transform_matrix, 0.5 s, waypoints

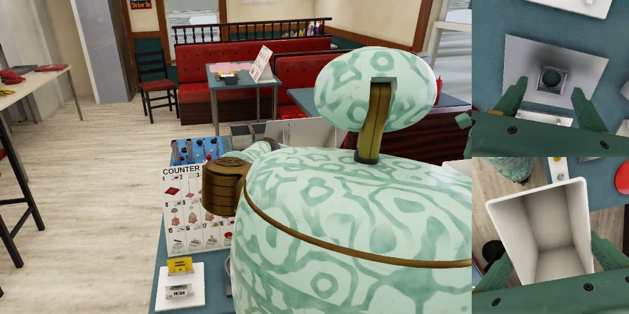R 410 -259 378, 0 0 -100, 86 51 0, 100. L 480 23 44, 0 1 -100, -49 87 0, 64. Base. Camera -402 -1 778, 80 38 -46, 41 -91 -4
right matrix: -0.508 0.861 0.005 0.410 0.861 0.508 -0.001 -0.259 -0.003 0.004 -1.000 0.378; gripper: 0.100
left matrix: -0.873 -0.487 0.002 0.480 -0.487 0.873 0.006 0.023 -0.005 0.004 -1.000 0.044; gripper: 0.064
base: 0.000 0.000 0.000

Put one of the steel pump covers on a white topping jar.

right matrix: -0.508 0.861 0.005 0.410 0.861 0.508 -0.001 -0.259 -0.003 0.004 -1.000 0.379; gripper: 0.089
left matrix: -0.873 -0.487 0.005 0.478 -0.487 0.873 0.005 0.025 -0.006 0.002 -1.000 0.015
